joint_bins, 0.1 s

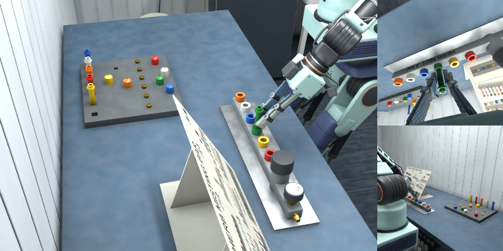R joints -104 52 -57 106 15 27 60, 417 407 92, 59 -7 -81, 13 99 1, 20. Torso joints 374. Base. Camera 794 1314 834, -15 -77 -62, -98 20 -1

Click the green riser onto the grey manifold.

128 128 128 128 128 128 128 53 128 128 128 128
